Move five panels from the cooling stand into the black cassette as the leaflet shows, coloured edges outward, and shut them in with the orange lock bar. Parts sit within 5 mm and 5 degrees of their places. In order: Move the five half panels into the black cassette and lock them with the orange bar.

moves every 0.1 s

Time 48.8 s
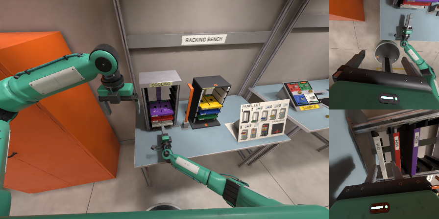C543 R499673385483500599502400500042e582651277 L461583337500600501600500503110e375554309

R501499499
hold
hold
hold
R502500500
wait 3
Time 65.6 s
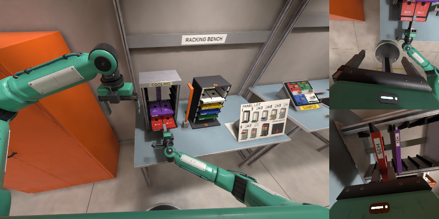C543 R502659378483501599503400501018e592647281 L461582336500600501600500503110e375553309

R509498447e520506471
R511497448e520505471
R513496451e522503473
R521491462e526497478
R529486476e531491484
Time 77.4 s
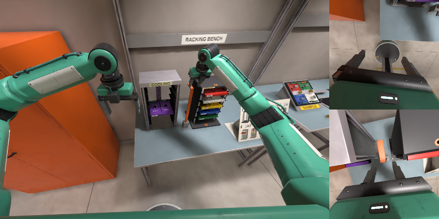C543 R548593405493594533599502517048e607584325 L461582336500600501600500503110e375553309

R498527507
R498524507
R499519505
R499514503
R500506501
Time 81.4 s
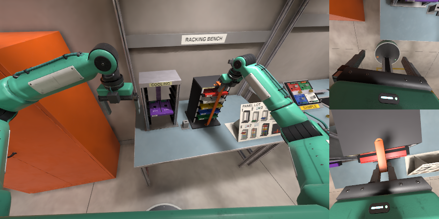C543 R595601407493594534599501517020e630587308 L461582336500600501600500503110e375553309

hold
hold
R499499500
R499499501
R498498502
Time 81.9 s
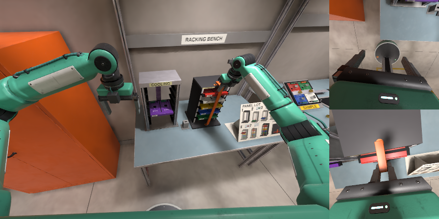C543 R594601408493594534599501516020e630587309 L461582336500600501600500503110e375553309

R497498503
R497499504
R498499504501501500500
R498499503
R498501502
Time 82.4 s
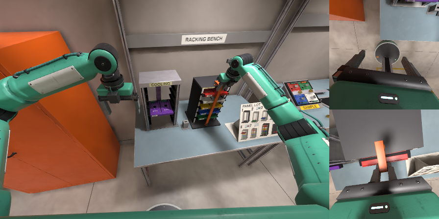C543 R593602410493594534599501516020e628586310 L461582336500600501600500503110e375553309

R499502501
R499504499
R499504498
R500504498
R500504499
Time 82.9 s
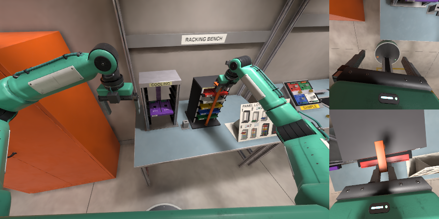C543 R593604411494594534599501516020e628587310 L461582336500600501600500503110e375553309

R499504499
R499505499
R499505500
R499503499
R499504499
R499505499
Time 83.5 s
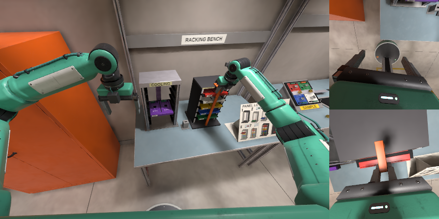C543 R593606411493594535599501515020e628589310 L461582337500600501600500503110e375553310

hold
hold
R500499499
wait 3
R499498498
hold
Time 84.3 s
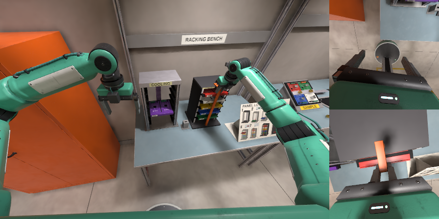C543 R593606410493594535599501516020e628589310 L461582336500600501600500503110e375553309

hold
hold
R500499499500500500518
hold
hold
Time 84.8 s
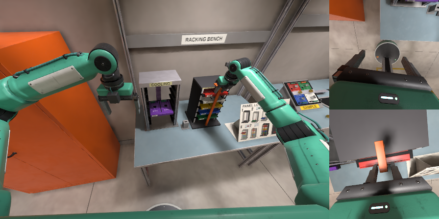C543 R593606411493594534599501515038e628589310 L461582336500600501600500503110e375553309

hold
R499498498500500500510
R499496497
R500492494
R501480490
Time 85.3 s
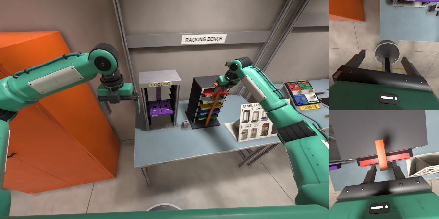C543 R594604409493594534599501516048e629588309 L461582336500600501600500503110e375553309

R502470484
R504469474
R505474464
R506479457
R507483455
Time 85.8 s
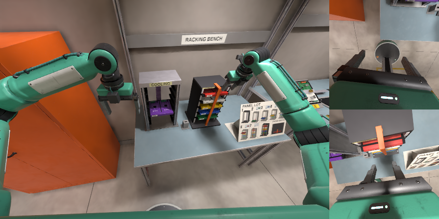C543 R596590392494593535599501516048e637585303 L461582336500600501600500503110e375553309

R507486457
R506488463
R503491473e514491485
R501495483e510491490
R500497492e504495496
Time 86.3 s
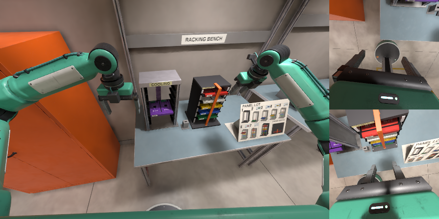C543 R599586378494594535599501516048e646582292 L461582337500600501600500503110e375553310

hold
hold
hold
hold
hold
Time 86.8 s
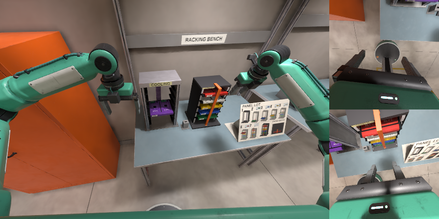C543 R599586378493594534599501516048e646582292 L461582336500600501600500503110e375553309

hold
hold
hold
hold
hold
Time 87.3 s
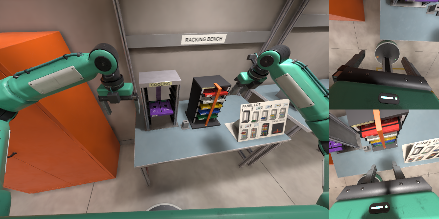C543 R599586378493594534599501516048e646582292 L461582336500600501600500503110e375553309

done
